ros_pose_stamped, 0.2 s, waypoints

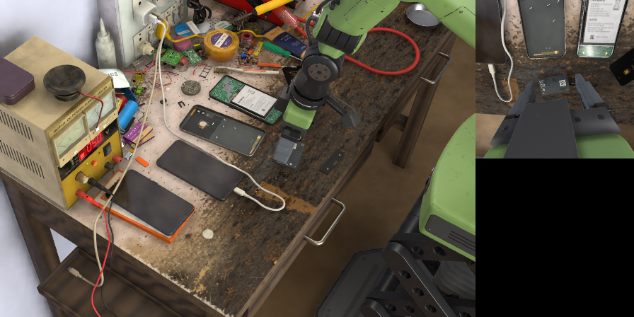R 407 106 796, 17 4 -98, 25 -97 0, 80. Camera 51 882 1759, 33 -54 -77, -83 -56 4
pose: {position: {x: 0.4068, y: 0.1056, z: 0.7957}, orientation: {x: -0.988, y: -0.128, z: -0.086, w: 0.011}}
gripper: {position: 0.0795}

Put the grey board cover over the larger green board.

pose: {position: {x: 0.4014, y: 0.1079, z: 0.7924}, orientation: {x: -0.987, y: -0.134, z: -0.086, w: 0.013}}
